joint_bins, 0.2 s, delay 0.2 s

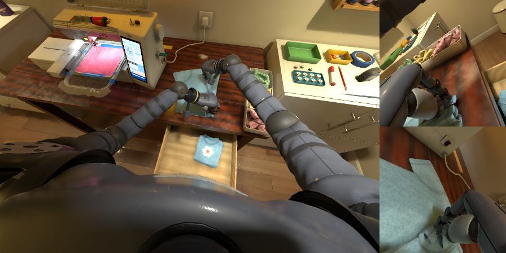R joints 53 7 -52 57 50 -47 -28, 686 23 242, 24 0 -97, 52 84 13, 0, tips 13 46 124, 22 46 124, 3 52 128, -13 46 122, -27 49 109. L joints 26 20 -43 97 64 -58 -40, 469 -38 232, 7 -29 -95, -21 93 -30, 0, tips 13 -43 124, 21 -50 126, 6 -52 126, -13 -47 122, -28 -49 109. Torso joints 659. Base. Camera 110 11 803, 41 8 -91, 19 -98 0

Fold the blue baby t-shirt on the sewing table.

129 126 128 124 128 130 127 0 128 128 128 128 128 128 128 128 128 128 128 128 128 128 128 115 131 140 122 164 137 89 1 128 128 128 128 128 128 128 128 128 128 128 128 128 128 128 128 128 128 128
